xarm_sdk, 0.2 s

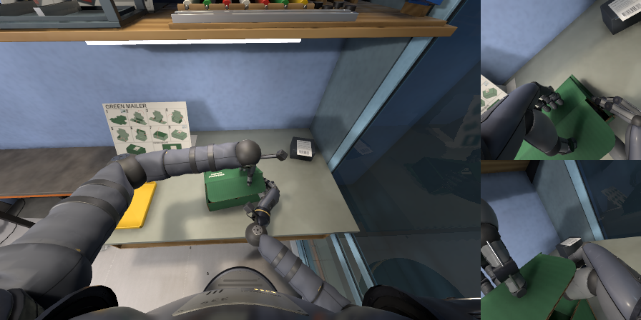R 494 -94 121, 91 24 -34, 34 -90 28, 0, tips 21 41 124, 22 54 127, 5 49 123, -12 46 120, -28 49 109. L 488 -31 179, -15 -1 -99, -99 -5 15, 63, tips 15 -7 124, 21 -85 125, 4 -85 125, -12 -86 121, -27 -87 109. Base. Head 0 50. Camera 127 0 704, 64 0 -77, 0 -100 0
right.set_servo_cartesian([494.1, -93.6, 120.8, 140.2, -64.1, 57.6])
right.set_gripper_position(0)
right.move_thumb(21.0, 40.7, 123.9)
right.move_index(22.4, 54.2, 126.6)
right.move_middle(4.9, 49.0, 123.4)
right.move_ring(-11.6, 46.2, 120.2)
right.move_little(-28.1, 48.7, 108.7)
left.set_servo_cartesian([487.6, -31.4, 178.9, 171.2, -0.1, -87.3])
left.set_gripper_position(555)
left.move_thumb(15.3, -7.1, 124.4)
left.move_index(21.1, -84.9, 125.4)
left.move_middle(4.0, -84.8, 125.4)
left.move_ring(-12.5, -85.6, 121.5)
left.move_little(-27.1, -87.2, 109.2)
base.move(0.0, 0.0, 0.0)
head.move(-0.1, 50.1)

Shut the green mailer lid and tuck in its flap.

right.set_servo_cartesian([494.0, -94.8, 120.6, 140.5, -64.0, 57.3])
right.move_thumb(15.2, 62.8, 114.0)
right.move_index(19.8, 36.1, 118.7)
right.move_middle(4.9, 42.1, 119.8)
right.move_little(-27.5, 48.1, 108.5)
left.set_servo_cartesian([486.3, -31.5, 178.8, 171.2, -0.1, -85.8])
left.set_gripper_position(517)
left.move_thumb(13.3, -11.6, 124.4)
left.move_index(21.1, -85.3, 125.4)
left.move_middle(4.1, -84.3, 125.4)
left.move_ring(-12.5, -85.4, 121.5)
left.move_little(-27.2, -87.3, 109.2)
